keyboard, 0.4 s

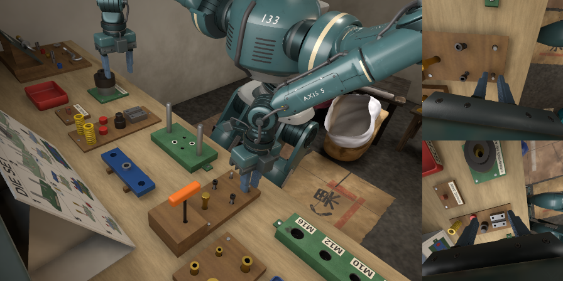R -259 429 887, -1 100 1, 76 0 64, 64. L 133 531 523, 0 100 0, 84 0 55, 22. Base. Camera 573, 4 61 79, 100 -7 0

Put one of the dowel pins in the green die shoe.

L> f7 x22
